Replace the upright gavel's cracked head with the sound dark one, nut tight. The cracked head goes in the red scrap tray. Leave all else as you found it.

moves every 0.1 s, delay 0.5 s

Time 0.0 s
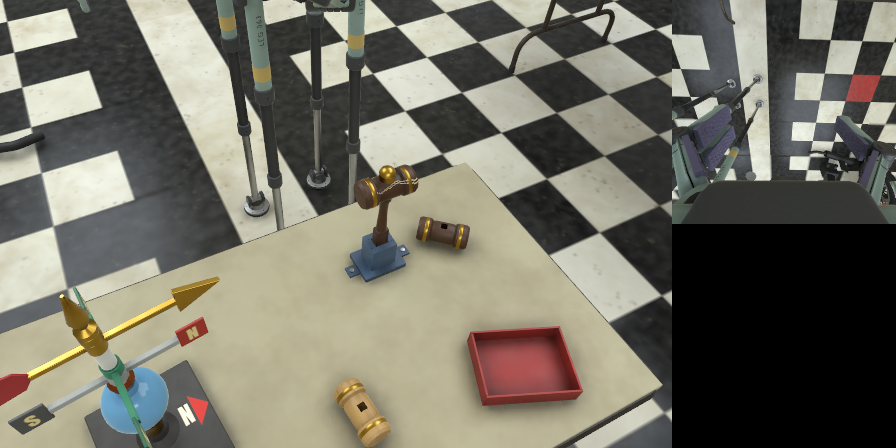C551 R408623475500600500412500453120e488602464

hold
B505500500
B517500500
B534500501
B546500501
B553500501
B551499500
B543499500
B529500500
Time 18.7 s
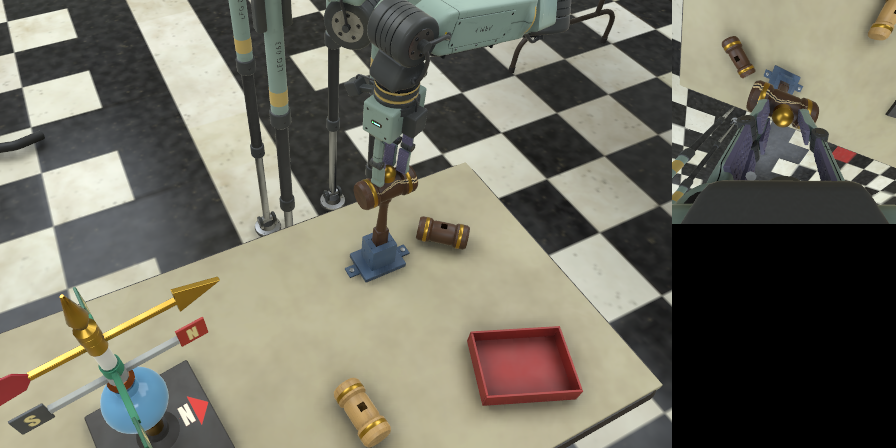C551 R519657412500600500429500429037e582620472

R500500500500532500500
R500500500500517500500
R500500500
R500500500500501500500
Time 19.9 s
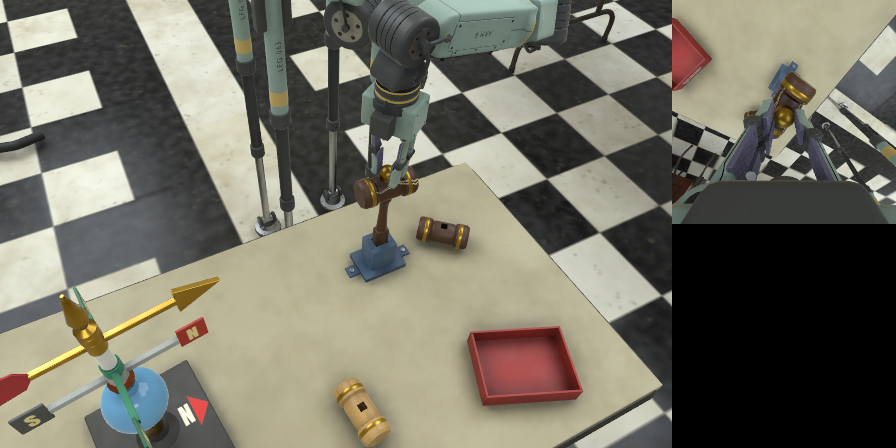C551 R519657412500600500414500551025e583624470

R500500500500446500500e498492504
R500500500500446500500e500502499
R500500500500445500500e500500500
R499500500500446501500e500498501
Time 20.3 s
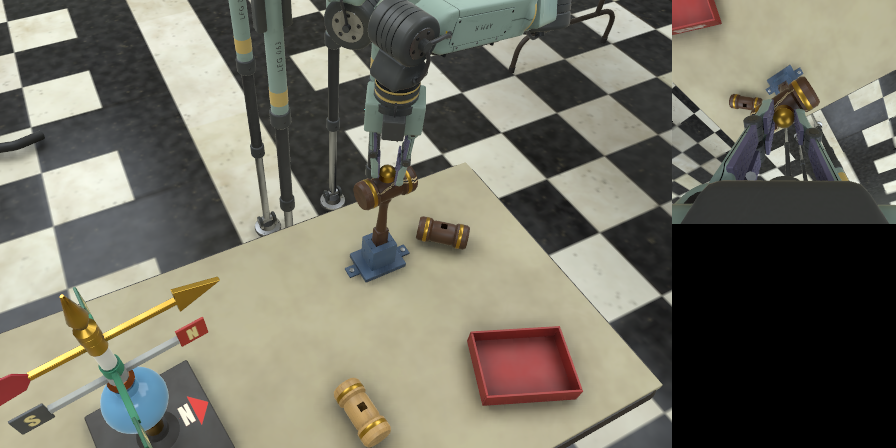C551 R519657412500600500400500499025e582617474

R499500500500446501500e500497502
R500500500500445500500e500501500
R500500500500445500500e500501500
R500500500500446500500e501501500
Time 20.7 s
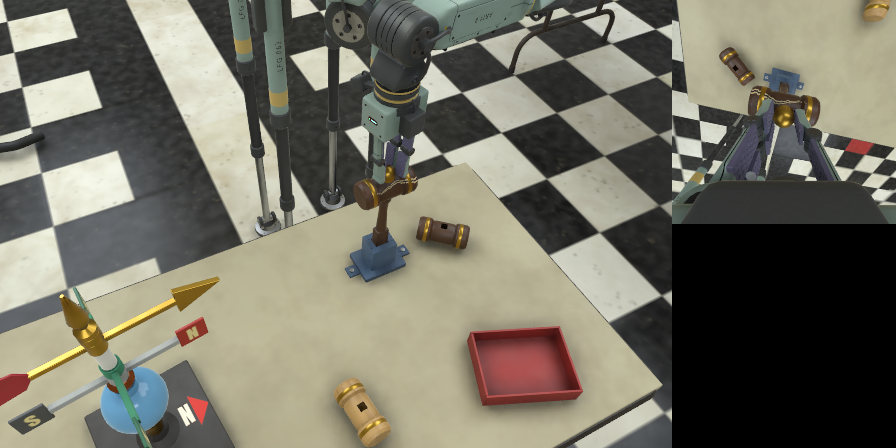C551 R519657412500600500431500427025e581612476

R500500500500445500500e501502499
R500500500500445500500e500500500
R500501499500444500500e501502499
R500501500500445500500e500500500
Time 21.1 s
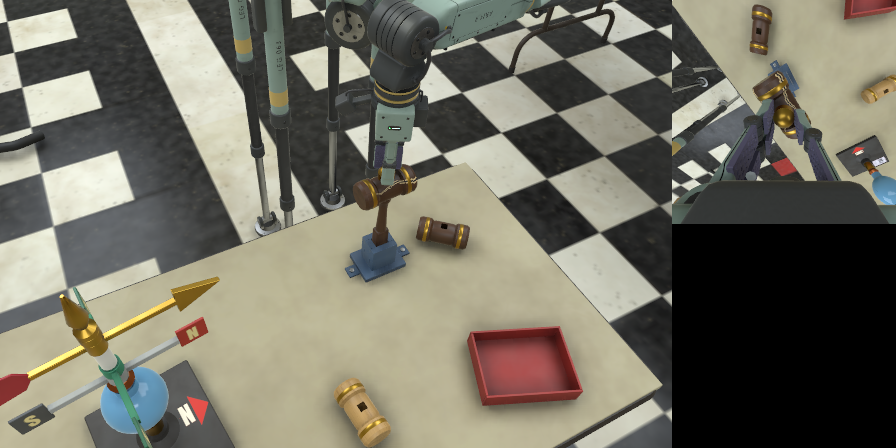C551 R519657412500600500505500400025e581611476

R500501500500445500500e501501501
R500501500500447500500e501503500
R500501499500447500500e500500500
R500501499500445500500e501502499
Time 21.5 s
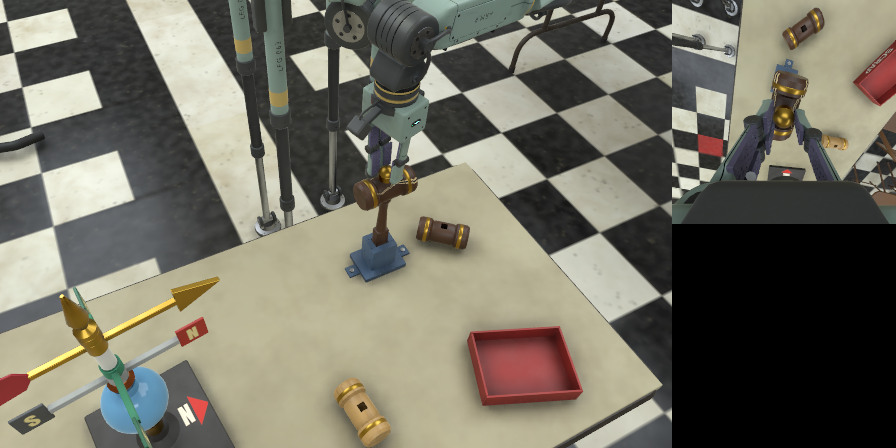C551 R519657412500600500575500434025e581611476

R500501500499445500500e501501501
R500501500499445500500e501501501
R500501500499445500500e500497503
R500501499500445500500e500498501
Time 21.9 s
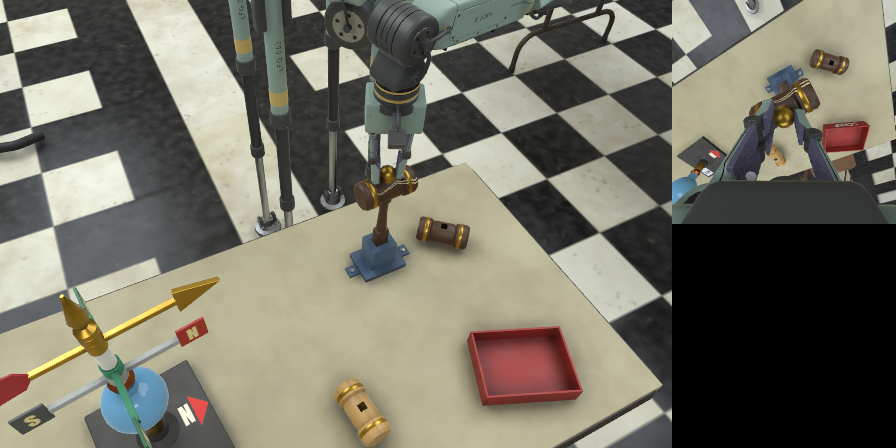C551 R519657413500600500600500508025e581612476

R500501499500445500500e501501500
R500501500499448500500e501501501
R500501500499456500500
R500501500500469500500
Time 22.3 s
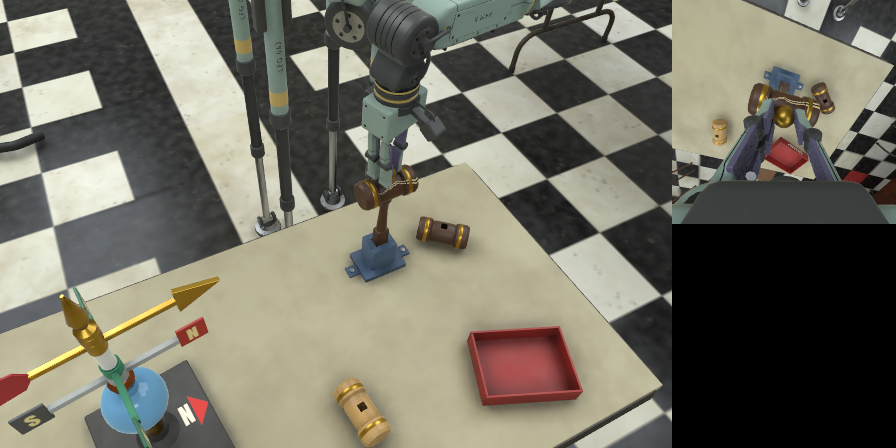C551 R519657413500600500563500578025e581612476

R500501500500484500500
R500501500500494500500
hold
hold
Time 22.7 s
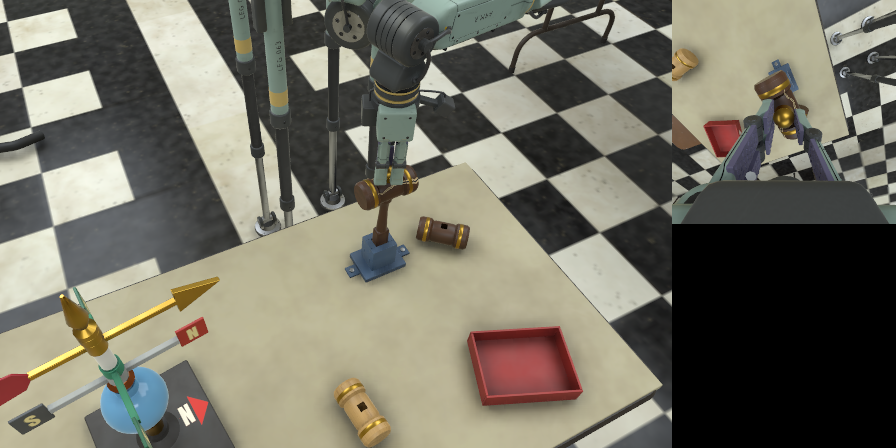C551 R519657412500600500487500599025e580611476

R501500500500508500511
R501500500500519500500
R500500500500534501500
R499500500500548501500e506524488
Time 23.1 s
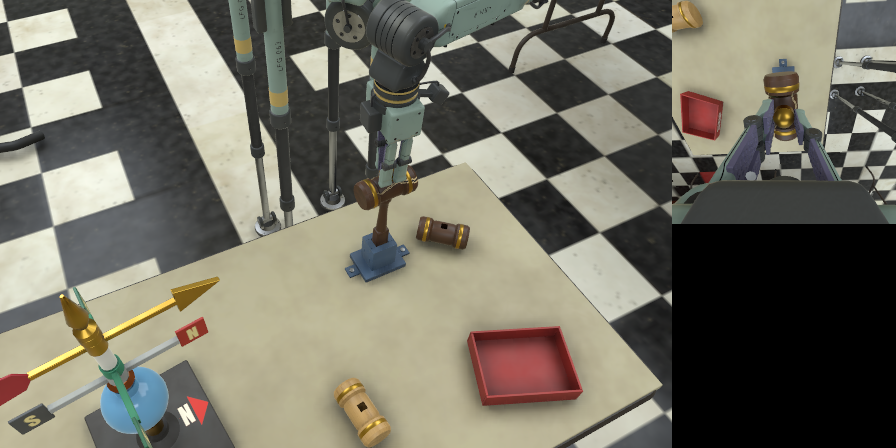C551 R519657412500600500459500591025e579608478

R500500500500554500500
R500500500500555500500
R500500500500555500500e502512494
R500500500500556500500e501508496
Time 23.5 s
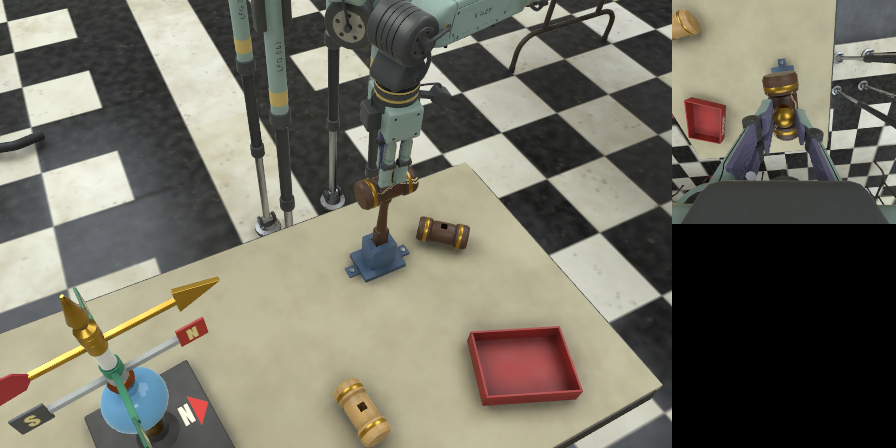C551 R519657412501600500471500596031e580609477

R500500500499555500500e500500500
R500500500500555500500e500499500
R500500500500555499500e499496501
R500500499500555500500e500502499
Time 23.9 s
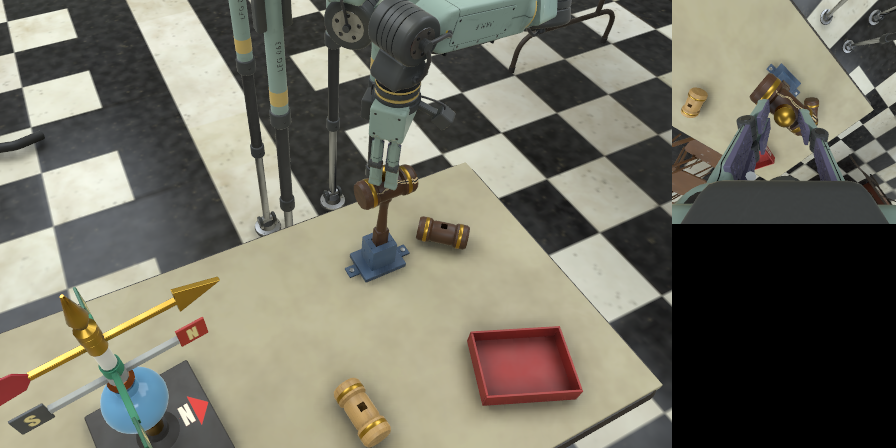C551 R519657412500600500543500590036e582619473

R500500500500555500500e500501500
R500500500500555500500e500498501
R500500500500554500500e500498501
R500500500500556500500e500497502
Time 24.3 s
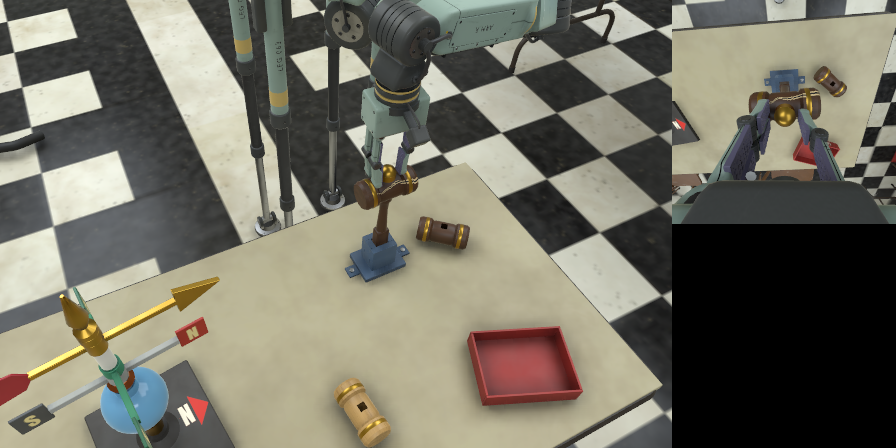C551 R519657412500600500596500529037e582620472

R500501500500555500500e501503499
R500500500500556500500e500500500
R500500500500555500500e500500500
R500500500500555500500e500498502
